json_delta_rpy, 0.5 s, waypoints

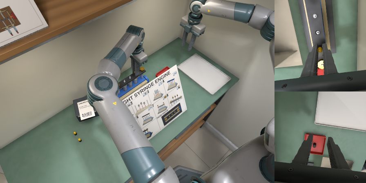R 719 -325 219, 0 1 -100, -98 -18 0, 38. L 728 11 173, 0 0 -100, 98 19 0, 12. Base. Camera 138 333 977, 49 -27 -83, -49 -87 0

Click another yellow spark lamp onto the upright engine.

{"right": {"position": {"x": -0.5, "y": 0.8, "z": 0.3}, "rotation": {"roll": -0.4, "pitch": 0.0, "yaw": 0.4}}, "left": {"position": {"x": 0.0, "y": 0.0, "z": 10.0}, "grip": 0.25}, "base": {"forward": 0.1, "left": -0.1, "turn_left": 0.0}}
